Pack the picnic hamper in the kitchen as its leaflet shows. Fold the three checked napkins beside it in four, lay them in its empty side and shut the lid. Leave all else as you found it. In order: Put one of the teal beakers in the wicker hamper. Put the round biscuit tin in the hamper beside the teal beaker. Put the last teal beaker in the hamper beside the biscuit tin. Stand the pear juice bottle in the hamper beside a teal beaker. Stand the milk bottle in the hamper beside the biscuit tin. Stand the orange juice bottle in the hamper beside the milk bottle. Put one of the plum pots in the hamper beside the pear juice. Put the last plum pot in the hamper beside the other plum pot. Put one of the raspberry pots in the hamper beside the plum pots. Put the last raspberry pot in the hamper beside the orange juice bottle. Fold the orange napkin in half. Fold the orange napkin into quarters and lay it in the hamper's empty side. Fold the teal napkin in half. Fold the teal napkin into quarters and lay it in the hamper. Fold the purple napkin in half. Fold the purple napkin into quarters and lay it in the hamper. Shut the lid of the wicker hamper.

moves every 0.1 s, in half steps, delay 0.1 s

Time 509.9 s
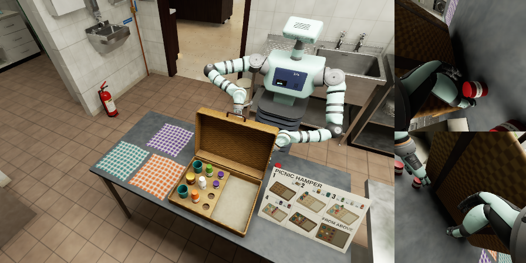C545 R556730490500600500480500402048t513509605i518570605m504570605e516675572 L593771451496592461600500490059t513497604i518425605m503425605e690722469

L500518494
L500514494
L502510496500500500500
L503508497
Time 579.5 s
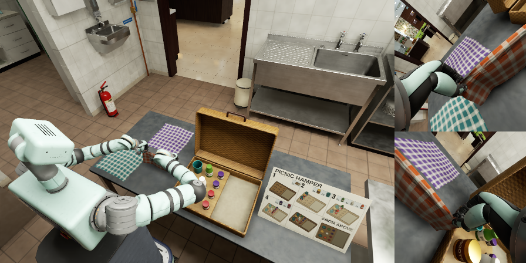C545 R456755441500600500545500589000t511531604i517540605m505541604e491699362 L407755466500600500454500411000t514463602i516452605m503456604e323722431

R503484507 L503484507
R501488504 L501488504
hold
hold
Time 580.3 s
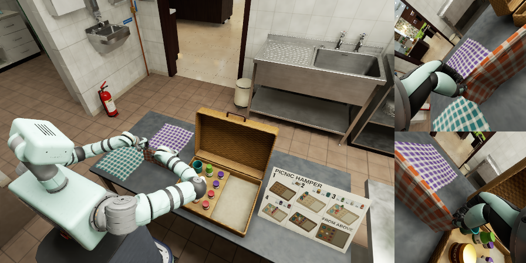C545 R457752443500600500545500589000t511531604i517540605m505541604e492696363 L408752468500600500454500411000t514463602i516452605m503456604e325720433

hold
hold
hold
hold
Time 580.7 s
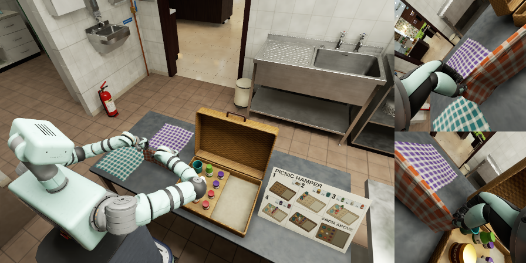C545 R457752443500600500545500589000t511531604i517540605m505541604e492696363 L408752468500600500454500411000t514463602i516452605m503456604e325720433

hold
hold
hold
hold
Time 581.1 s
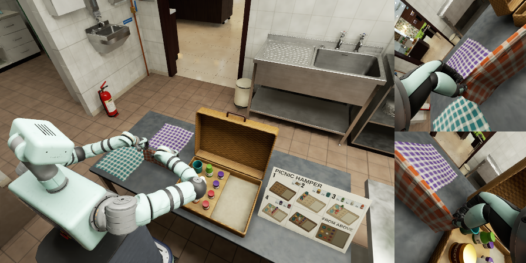C545 R457752443500600500545500589000t511531604i517540605m505541604e492696363 L408752468500600500454500411000t514463602i516452605m503456604e325720433

hold
hold
R498500491 L497500493
R493506485502500499500 L493504485502500499500
R491510479504500499500 L489510480503500498500
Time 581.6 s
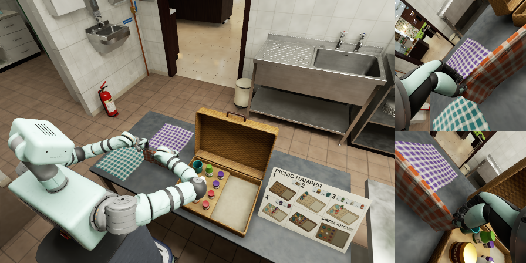C545 R456752442500600500545500589000t511531604i517540605m505541604e492696363 L407752467500600500454500411000t514463602i516452605m503456604e324720433

R488512476504500499500 L487514477503500498500
R487516474503500498500 L487514474503500498500
R490516475503500498500 L489514473503500498500
R490516475504500499500 L487516474504500499500
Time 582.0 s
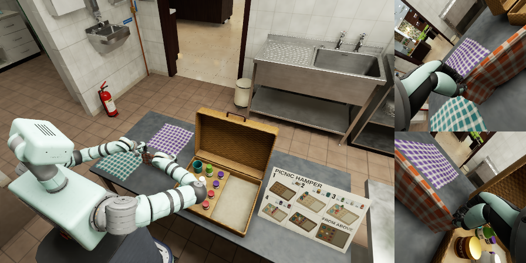C545 R454756437502600503545497589000t511531604i517540605m505541604e492700360 L405756462502600503454503411000t514463602i516451605m503456604e321723430

R488516476506500498500 L488516476504500499500e483508488
R488518476 L488518476503500498500e483508488
R488518476503500498500 L488518476505500496500e483510485
R488518476505500496500 L487518477506498498500e485510484
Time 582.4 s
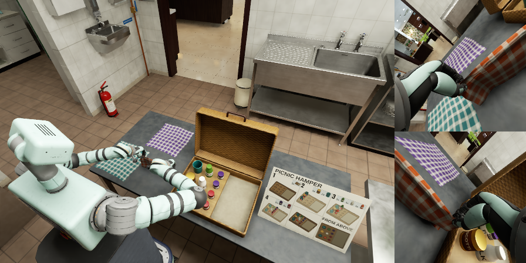C545 R452760432503600506545493589000t511531604i517540605m505541604e492703356 L403760457503600506455507411000t514463602i516451605m503456604e317726426

R488518476506500498500 L488518476504500499500
R488520476506500498500 L488518476503500498500
R488520476 L488520476505500496500
R488518476503500498500 L490520478506500498500
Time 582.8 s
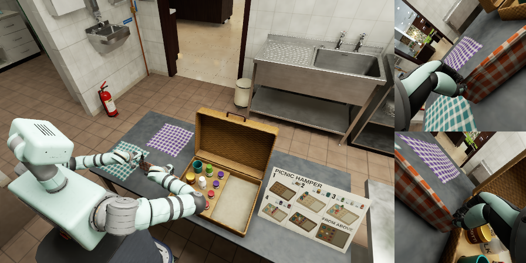C545 R449765427505599510545489589000t511531604i517540605m505541604e491708353 L400765452505599509455511411000t514463602i516452605m503456604e313728422

R488518476505500496500 L487520477506500498500
R490520478506500498500 L488518476505500496500
R490520478506500498500e496514488 L490518478503500498500
R488520476506500498500 L490520478504500499500
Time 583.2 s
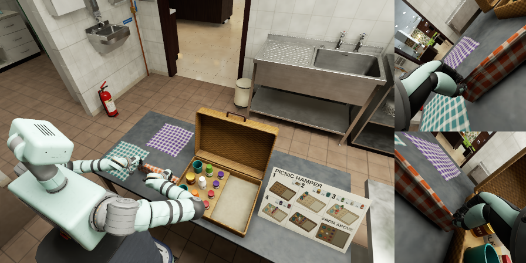C545 R447769423506599513545485588000t511531604i517540605m505541604e490712349 L398769448507599513455515412000t514463602i516452605m503456604e310731418

R490520478 L488520479506500498500
R490518478503500498500 L488520479
R490520478505500496500 L488520479503500498500
R490520478505500496500 L490520478505500496500
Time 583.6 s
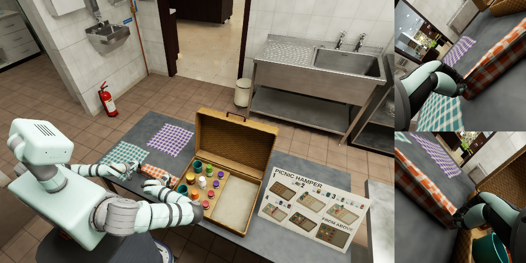C545 R445775418508598517545481588000t511531604i517540605m505541604e488716346 L396775443509598517455519412000t514463602i516452605m503456604e307732414

R490520478503500498500 L488520476506500498500e490504488
R490520478504500499500 L488520479
R491520479504500499500 L489520480503500498500
R491516482503498498500 L491516482503500498500
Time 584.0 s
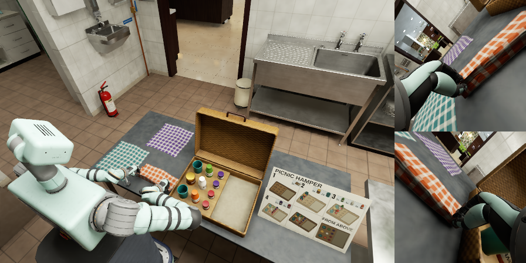C545 R443780414510597520544478587000t511531604i517540605m505541604e486720342 L394780439510598520456522413000t514463602i516452605m503456604e304734411

R492514483503500498500e496506495 L492512483503500498500
R494510487 L494510487
R497504493502500499500 L495506491
R499500496 L498502497501500502500
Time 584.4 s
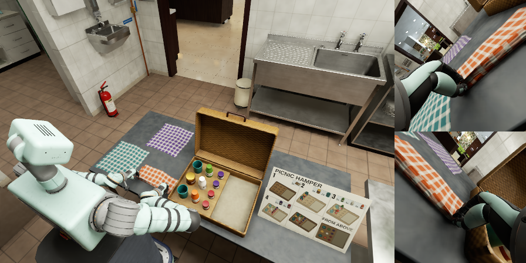C545 R441783411511597522544475586000t511531604i517540605m505541604e485722341 L392783436512597521456524414000t514463602i516452605m503456604e303735408

hold
L499496498
hold
R499498498
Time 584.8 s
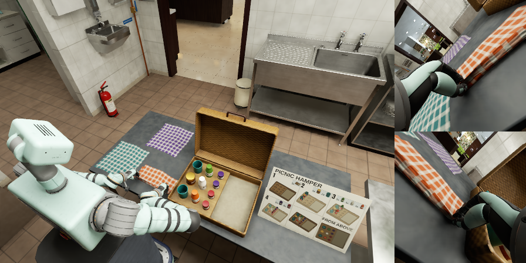C545 R441783411511597522544475586000t511531604i517540605m505541604e485722341 L392783436511597522456525414000t514463602i516452605m503456604e303735407

hold
Rt504521491
Rt503513495i500496498m499500499 Lt500495497i501507497m500500499
Rt502500499i501510502m499510501 Lt499507501i501498499m500492501
Rt501491500i500515501m499515501 Lt499515502i501492500m500488501
Rt501488501i500517501m499514501 Lt499516503i500490501m500487502
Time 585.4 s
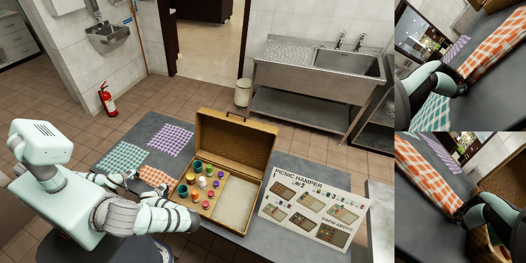C545 R441783411511597522544475586000t512533604i518545606m504546605e484722341 L392783436511597522456524414001t514465602i518452604m503452604e303735407

Rt500490501i500511499 Lt499512502i500492501m500493501
Ri500504499 Lt500505500i500497500
Rt500499500m500501500 Lt500501500
hold
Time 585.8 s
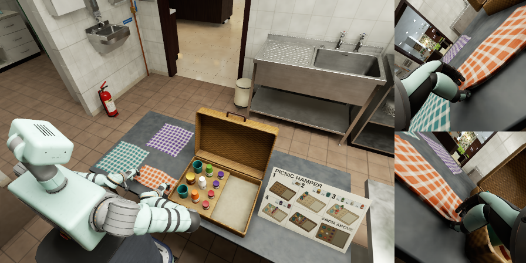C545 R441783411511597522544475586023t513521605i518557605m503557605e485722341 L392783436511597522456525414023t513478604i518443605m503443606e303735407

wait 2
R497488493t500497500i500503500m500503500 L497490493t500503500i500497500m500497500
R493478485t500491500i500509500m500509500 L492480486t500509500i500491500m500491500
R492470483t500490500i500510500m500510500 L491468482t500510500i500490500m500490500
R493462485 L491458482e489498496
